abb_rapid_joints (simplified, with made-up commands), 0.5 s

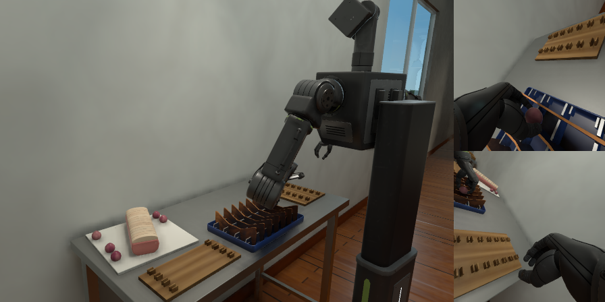R joints -9 81 -18 100 132 -29 -74, 437 -370 191, 18 19 -97, 68 68 26, 15, tips 13 26 105, 18 54 105, 4 53 105, -11 54 102, -24 55 91. L joints 3 33 -56 121 -7 -69 51, 341 68 79, 0 0 -100, -97 26 0, 17, tips 12 -19 104, 13 -59 106, 5 -38 54, -8 -35 48, -18 -35 44. Torso joints 921. Base. Camera -502 958 572, 78 -59 -23, -60 -80 2
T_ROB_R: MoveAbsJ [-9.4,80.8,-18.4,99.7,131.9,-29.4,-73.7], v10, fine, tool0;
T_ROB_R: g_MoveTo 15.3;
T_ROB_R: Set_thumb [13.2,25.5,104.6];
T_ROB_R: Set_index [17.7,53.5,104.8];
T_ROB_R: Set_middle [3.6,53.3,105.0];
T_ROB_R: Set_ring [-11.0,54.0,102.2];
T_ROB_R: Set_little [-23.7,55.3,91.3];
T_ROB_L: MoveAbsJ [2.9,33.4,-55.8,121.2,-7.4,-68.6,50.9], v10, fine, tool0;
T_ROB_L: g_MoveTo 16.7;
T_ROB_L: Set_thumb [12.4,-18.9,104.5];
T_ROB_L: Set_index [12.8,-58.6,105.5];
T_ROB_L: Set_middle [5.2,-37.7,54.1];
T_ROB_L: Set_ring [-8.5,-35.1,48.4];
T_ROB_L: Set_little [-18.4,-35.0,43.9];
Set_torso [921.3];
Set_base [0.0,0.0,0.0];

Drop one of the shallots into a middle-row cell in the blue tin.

T_ROB_R: g_MoveTo 15.2;
T_ROB_R: Set_thumb [13.2,25.3,104.6];
T_ROB_R: Set_middle [3.6,53.4,105.0];
T_ROB_R: Set_ring [-11.0,54.2,102.3];
T_ROB_R: Set_little [-23.6,55.3,91.2];
T_ROB_L: MoveAbsJ [1.9,32.5,-56.2,116.1,-9.1,-63.7,51.7], v60, fine, tool0;
T_ROB_L: g_MoveTo 1.9;
T_ROB_L: Set_thumb [12.9,-22.9,104.0];
T_ROB_L: Set_index [13.2,-54.1,105.0];
T_ROB_L: Set_middle [5.2,-37.7,54.0];
T_ROB_L: Set_ring [-8.5,-35.2,48.4];
T_ROB_L: Set_little [-18.1,-35.0,43.7];
Set_base [0.0,0.1,0.0];
